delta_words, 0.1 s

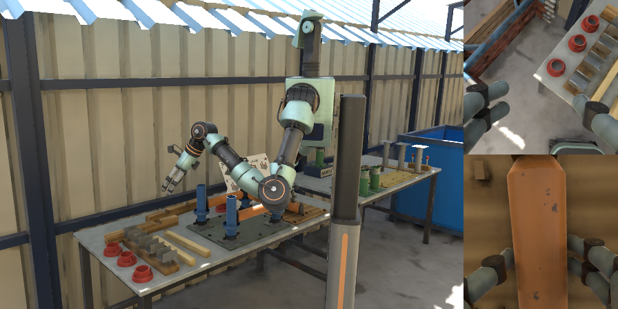R 342 786 2147, 9 99 -11, -75 -1 -66, 44, tips 0 -31 146, 12 30 147, -12 30 147. L -209 409 1310, -51 85 12, 24 0 97, 62, tips 0 40 145, 12 -39 146, -12 -39 146. Base. Camera 827, 0 22 98, 100 -1 0

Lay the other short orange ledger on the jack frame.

R up 2 tipaway 0 close 18t500527490i500478493m500479493 L right 0 tipaway 0 open 1t500500500i500500500m500500500 B500500500
